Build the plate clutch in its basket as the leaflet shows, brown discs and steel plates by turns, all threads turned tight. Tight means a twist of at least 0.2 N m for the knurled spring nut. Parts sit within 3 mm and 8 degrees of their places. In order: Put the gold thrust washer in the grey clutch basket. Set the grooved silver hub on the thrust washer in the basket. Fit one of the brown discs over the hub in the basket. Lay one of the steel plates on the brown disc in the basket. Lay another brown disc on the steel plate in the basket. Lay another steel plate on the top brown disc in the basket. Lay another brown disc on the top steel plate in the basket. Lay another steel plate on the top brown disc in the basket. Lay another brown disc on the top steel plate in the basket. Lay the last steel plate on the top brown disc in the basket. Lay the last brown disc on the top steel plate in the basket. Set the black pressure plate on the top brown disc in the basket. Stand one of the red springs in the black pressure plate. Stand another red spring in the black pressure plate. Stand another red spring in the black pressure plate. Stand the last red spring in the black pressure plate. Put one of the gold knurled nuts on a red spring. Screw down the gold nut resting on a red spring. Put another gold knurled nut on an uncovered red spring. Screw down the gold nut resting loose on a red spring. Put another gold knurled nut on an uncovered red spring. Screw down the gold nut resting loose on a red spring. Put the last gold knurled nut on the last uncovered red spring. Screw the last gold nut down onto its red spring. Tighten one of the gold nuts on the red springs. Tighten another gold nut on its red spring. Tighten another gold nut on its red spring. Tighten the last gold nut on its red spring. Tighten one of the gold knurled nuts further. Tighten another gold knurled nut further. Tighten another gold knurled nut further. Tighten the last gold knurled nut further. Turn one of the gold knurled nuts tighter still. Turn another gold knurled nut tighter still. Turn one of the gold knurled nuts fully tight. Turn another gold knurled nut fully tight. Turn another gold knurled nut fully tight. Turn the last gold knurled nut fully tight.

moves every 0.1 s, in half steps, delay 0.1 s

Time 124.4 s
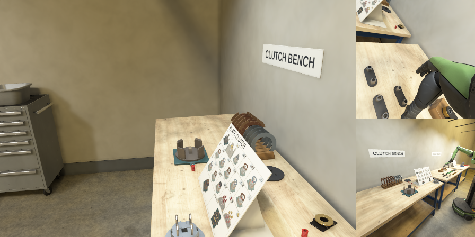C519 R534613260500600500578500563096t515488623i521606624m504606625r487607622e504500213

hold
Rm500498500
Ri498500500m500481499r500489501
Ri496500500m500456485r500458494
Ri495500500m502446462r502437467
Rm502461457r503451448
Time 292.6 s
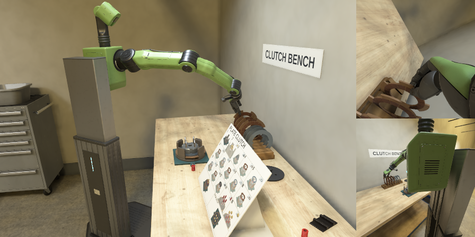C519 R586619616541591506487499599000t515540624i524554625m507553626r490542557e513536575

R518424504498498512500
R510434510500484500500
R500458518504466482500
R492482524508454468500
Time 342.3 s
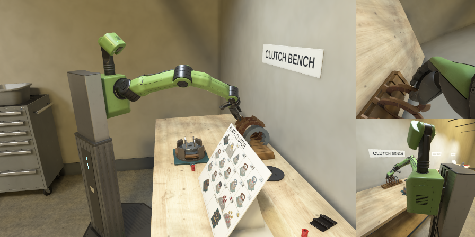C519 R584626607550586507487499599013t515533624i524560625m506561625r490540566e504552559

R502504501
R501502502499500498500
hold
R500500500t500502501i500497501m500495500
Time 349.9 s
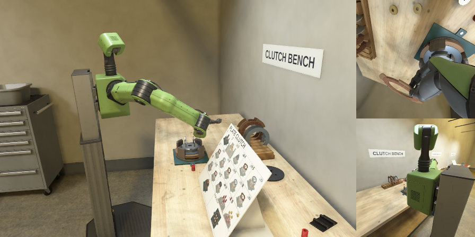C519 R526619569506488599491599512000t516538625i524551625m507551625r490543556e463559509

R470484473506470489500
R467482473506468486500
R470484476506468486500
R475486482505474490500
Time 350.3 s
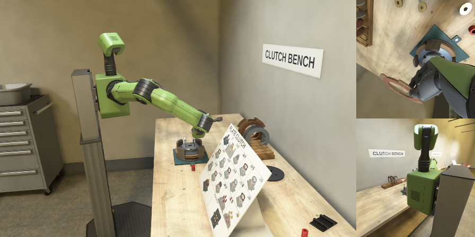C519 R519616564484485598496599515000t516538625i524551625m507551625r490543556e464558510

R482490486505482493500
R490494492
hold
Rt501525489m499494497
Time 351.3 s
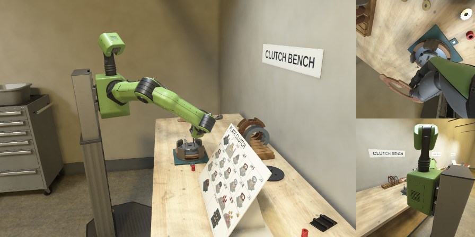C519 R516614561473484595499599517000t516538624i524551625m506551625r490543556e466558512

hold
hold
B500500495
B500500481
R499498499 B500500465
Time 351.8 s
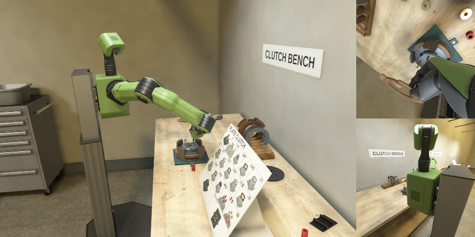C519 R516614561473483595499599517000t516538624i524551625m506551625r490543556e466558511

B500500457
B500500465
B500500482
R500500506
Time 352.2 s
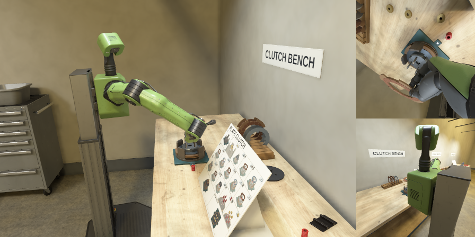C519 R509614547483483597501599517000t516538624i524551625m506551625r490543556e454558504

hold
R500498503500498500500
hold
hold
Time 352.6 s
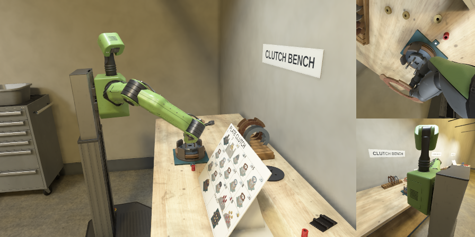C519 R509614547484484597501599517000t516538624i524551625m506551625r490543556e454558503

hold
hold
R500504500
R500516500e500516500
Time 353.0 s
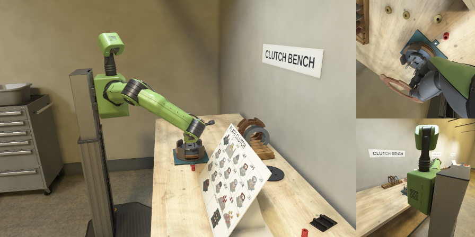C519 R509614547483484597501599517000t516538624i524551625m506551625r490543556e454557504

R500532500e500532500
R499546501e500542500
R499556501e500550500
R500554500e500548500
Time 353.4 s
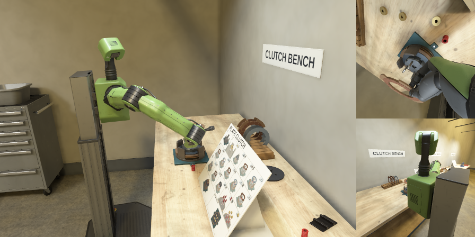C519 R509622547483484597500599516000t516538624i524551625m506551625r490543556e454564504

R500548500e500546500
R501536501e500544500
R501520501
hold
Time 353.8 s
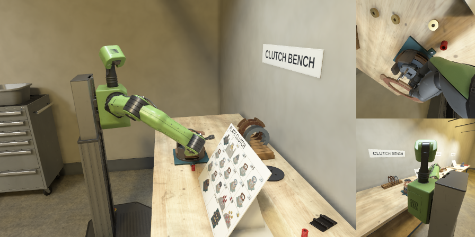C519 R509632547483484597501599517000t516538624i524551625m506551625r490543556e454574504

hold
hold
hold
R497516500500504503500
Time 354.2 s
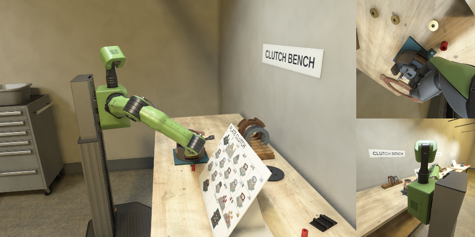C519 R509632547483484597501599516000t516538624i524551625m506551625r490543556e454575504

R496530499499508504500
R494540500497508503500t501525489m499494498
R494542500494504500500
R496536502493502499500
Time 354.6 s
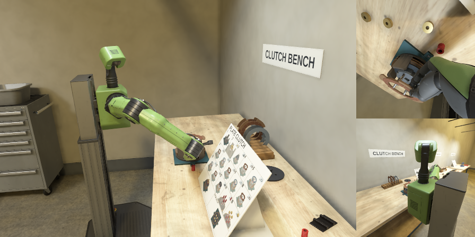C519 R508638547488485598499599515000t516538624i524551625m506552625r490543556e454577503

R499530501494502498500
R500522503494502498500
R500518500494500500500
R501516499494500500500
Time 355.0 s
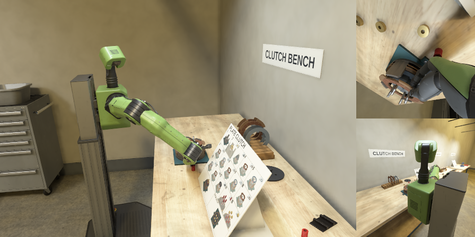C519 R508644547489490599501599510000t516538624i524551625m506551625r490543556e455578503

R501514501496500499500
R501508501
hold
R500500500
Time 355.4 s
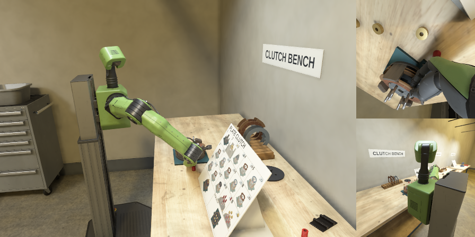C519 R508647547489493599501600508000t516538624i524551625m506551625r490543556e456578504

hold
Rt500519492i497491496m500495498
R499498501500500500500t500507498i499497499m500498499
Rt500499500i500501500m500501500
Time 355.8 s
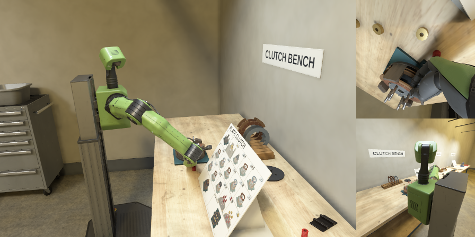C519 R508647547489492599501600508000t516538624i524552625m506551625r490543556e456578504

Rt500498500i500502500m500502500
R497496500t500497500i500503500m500504500
Rt500497500i500504500m500505500
R499498499t500496500i500508500m500508500r500498504
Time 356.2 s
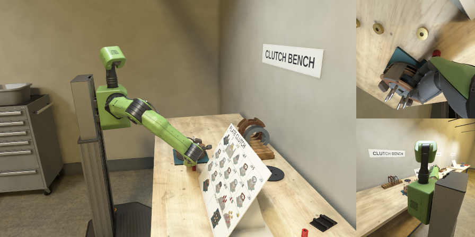C519 R508646547489492599501600508005t516534625i524555626m506555625r490543556e456578504

R501502487501502499500t500499499i500507499m500507500r500497506
R503502476501504499500i500504500m501508501r500498508
R501502469503506500500t499501500i500501500
R501502472503506500500i499498500m500501500r500500504
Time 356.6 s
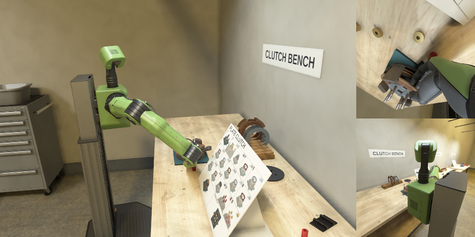C519 R508646543491492599502600508015t516533624i524562625m506562625r490540563e455579503

R499500483m500498500
hold
hold
Rm500499500
hold
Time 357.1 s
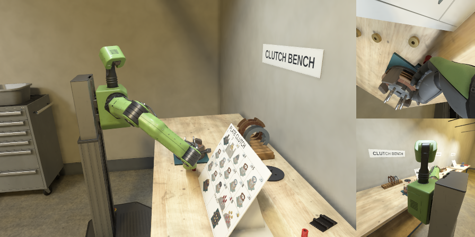C519 R508647540493491599502600509013t515533625i523560625m506561625r490540566e454580502

hold
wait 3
R515482495503510503500
R529460488509520505500
R540436479515530510500
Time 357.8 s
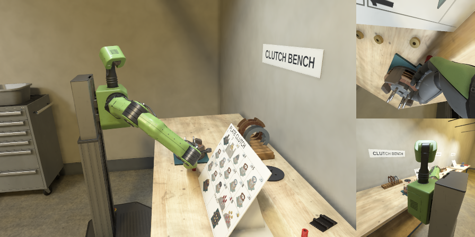C519 R511644540498490599501599510013t515533625i523560625m506561625r490540566e453580502

R547422474521534513500
R549414471525538514500
R549412469532538515500
R548412467536538516500
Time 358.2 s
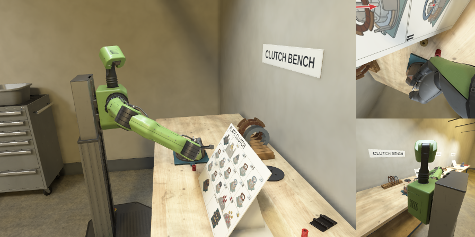C519 R522627534524476594497597526013t515533625i523560625m506561625r490540566e446582498

R548414467539538519500
R552416468544538520500
R555418468549536520500
R556420467554536521500
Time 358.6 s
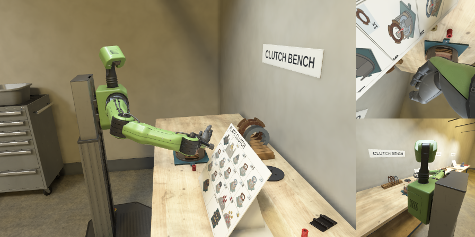C519 R533608526551456574495584553013t515533625i523560625m506561625r490540566e439590495

R560420465557534521500
R560422465559532520500
R560426465561530519500
R559430464562528517500
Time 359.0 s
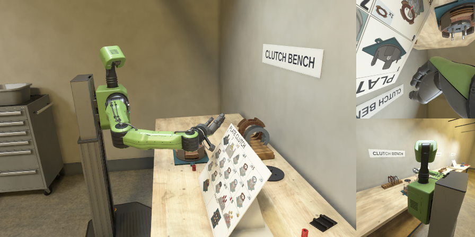C519 R546591518573443538500556583013t515533625i523560625m506561625r490540566e438600496

R557430462563526516500
R554434460563524516500
R548436457565524514500
R544440453566522513500
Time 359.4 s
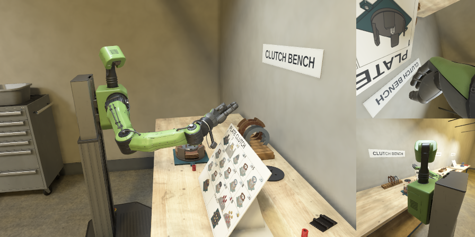C519 R558577508583444498513515598013t515533625i523560625m506561625r490540566e443608498

R540442452564520512500
R534446450566520510500
R527454449566520510500
R522460445566520507500
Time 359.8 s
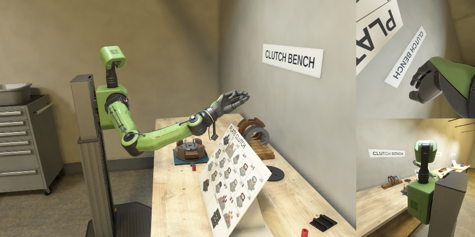C519 R565566496584461463527471592013t515533625i523560625m506561625r490540566e448612502

R516460442565520504500
R509468444565520504500
R502472443565520504500
R495478442565520502500
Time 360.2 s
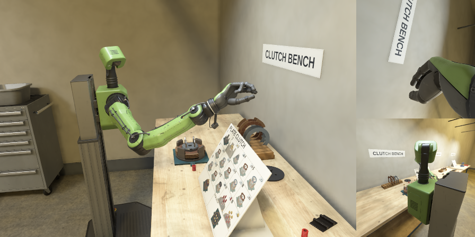C519 R567560483578488439540434564013t515533625i523560625m506561625r490540566e454613505

R488484441565522502500
R481490443565522502500
R474494442564524500500
R465498443564526497500
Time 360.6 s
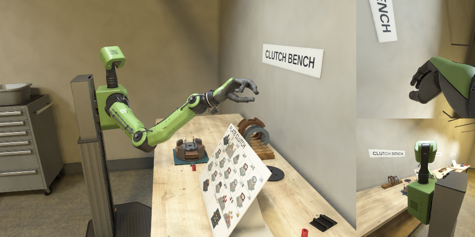C519 R564558471568520430546414521013t515533625i523560625m506561625r490540566e459612507

R458502442564526497500
R448508444562528496500
R441512446561530498500
R433514446561532498500
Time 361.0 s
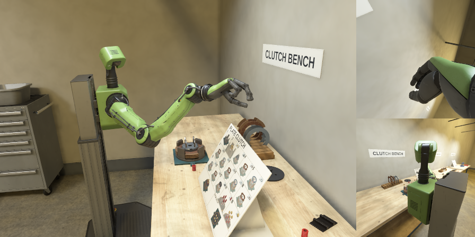C519 R554561460556550434543415472013t515533625i523560625m506561625r490540566e463608508

R426518448561534495500
R419522450558536495500
R413526450558536495500
R406528452558538495500
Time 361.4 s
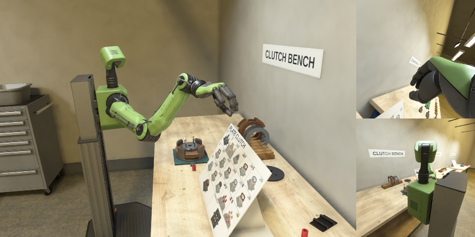C519 R539566449544574450528435429013t515533625i523560625m506561625r490540566e463602508

R402530454555538495500
R400530457555538495500
R397532460553538494500
R396534461551538494500
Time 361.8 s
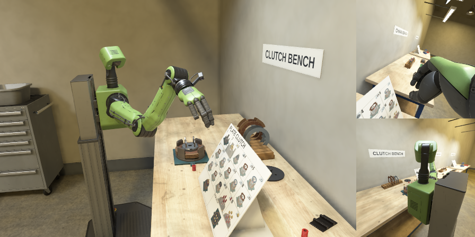C519 R518572441538588472503469405013t515533625i523560625m506561625r490540566e460595505

R396538464549536496500
R400540468548534494500
R406538473543530493500
R427532483535524496500
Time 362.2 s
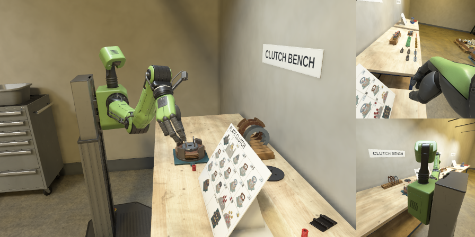C519 R497580434538592495478504403013t515533625i523560625m506561625r490540566e454589501

R448524492524516497500
R473512497513510501500
R492504501
hold
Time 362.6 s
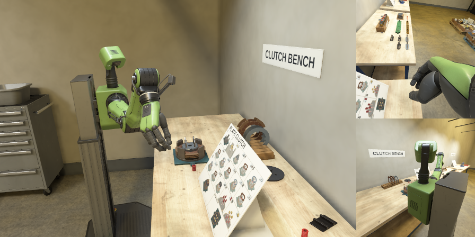C519 R488584433540591505468519407013t515533625i523560625m506561625r490540566e449587499

hold
hold
B500500506
B500500516
B500500529
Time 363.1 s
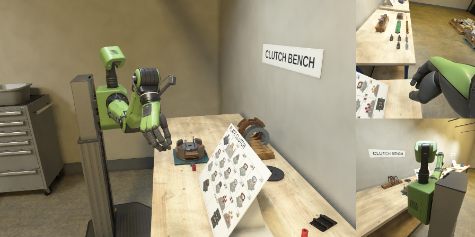C519 R489584433540592505468519407013t515533625i523560625m506561625r490540566e449587500

R506500503 B500500540
B500500550
R503498503 B500500559
B500500567
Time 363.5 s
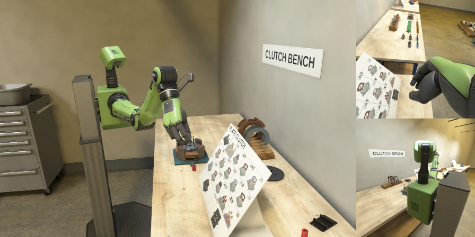C519 R508584445539592509478519404013t515533625i523560625m506561625r490540566e462587507

R503498503 B500500573
R502498503500498500500 B500500578
B500500581
B500500582
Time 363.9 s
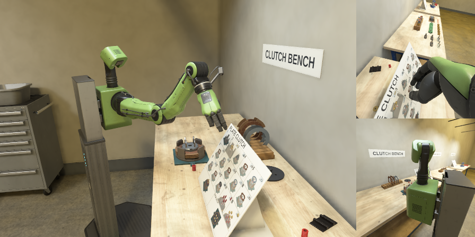C519 R541584474536592517499519402013t515533625i523560625m506561625r490540566e482587524

B500500581
B500500579
B500500575
B500500569
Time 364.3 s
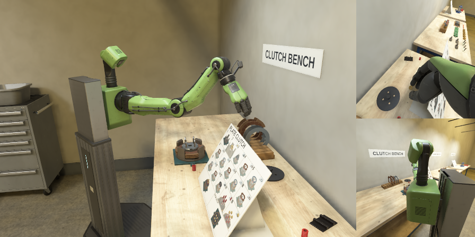C519 R570584513531592525522519404013t515533625i523560625m506561625r490540566e501587549

B500500561
B500500552
R497500496 B500500542
B500500531
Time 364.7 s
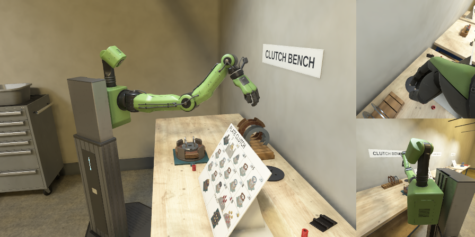C519 R585584548526592531539519410013t515533625i523560625m506561625r490540566e511587570

B500500520
R500498496500502500500
R498498496
hold
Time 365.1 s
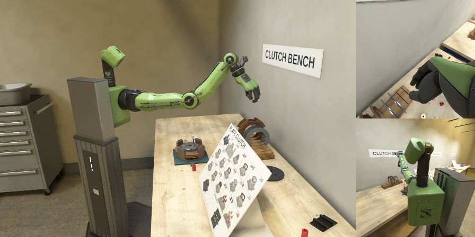C519 R589584561524592532545519413013t515533625i523560625m506561625r490540566e514587578

hold
R500500500
hold
hold
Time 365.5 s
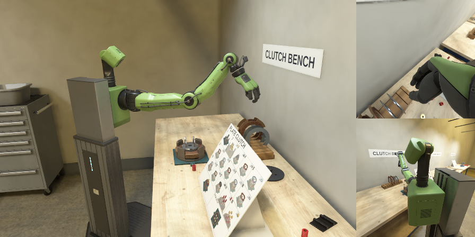C519 R589584560524592532544519412013t515533625i523560625m506561625r490540566e514587578

hold
R508516508496506502500
R517534517492512504500
R525556529488518509500
R530570535484522509500
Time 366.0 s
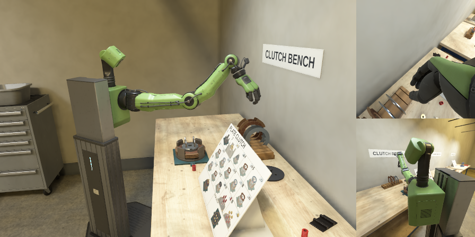C519 R590588561524593528540517410013t515533625i523560625m506561625r490540566e514588579

R528582535480524507500
R522586533480524503500
R515584529484524501500
R511578524486522499500
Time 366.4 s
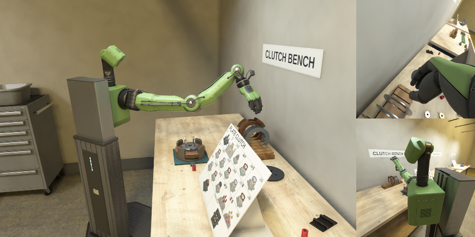C519 R596604567523597512524507403013t515533625i523560625m506561625r490540566e516595583

R509566514492514502500
R506554508496506504500
R506544502498502504500
R504536502498502504500
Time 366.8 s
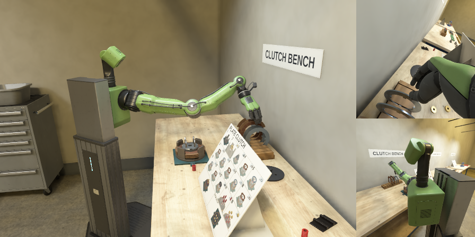C519 R598619570523597503513500401013t515533625i523560625m506561625r490540566e516602586

R502520500
hold
hold
hold
hold
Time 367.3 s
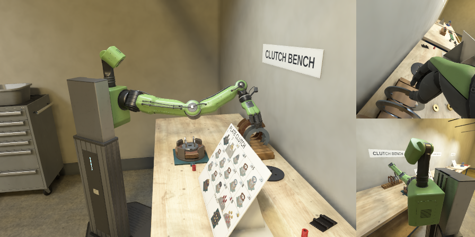C519 R599624570521598502512500401013t515533625i523560625m506561625r490540566e516603587

R500510504500500502500
R500520506
R502524506500500504500
R502522502
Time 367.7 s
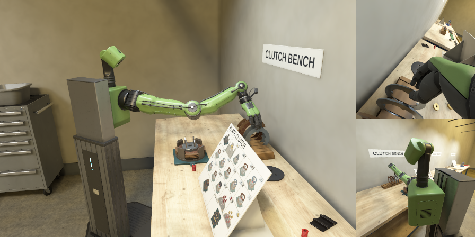C519 R599626571520598502512500401013t515533625i523560625m506561625r490540566e516604587

R500514500
hold
hold
Rt500505500i500497500m500496500
Rt500506500i500496500m500495500
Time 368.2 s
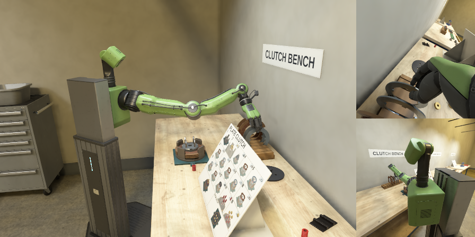C519 R599629571519598502512500401013t515533625i523560625m506561625r490540566e516605588

Rt500506500i500496500m500495500
Rt500505500i500495500m500495500
Rt500505500i500495500m500495500
Rt500501500i500495500m500500499
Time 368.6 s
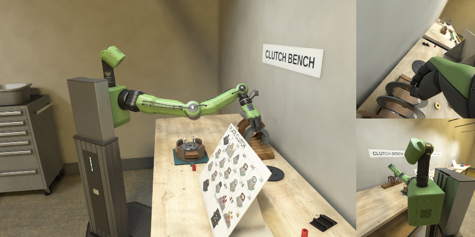C519 R599629571519598502512500401002t515539625i523555625m506555626r490540566e516605588

Rt501513495i499496498m499495497r500500499
Rt503525489i498491495m499490494r500500497
Rt504533483i497487493m499485492
Rt504530485i497486493r500500497
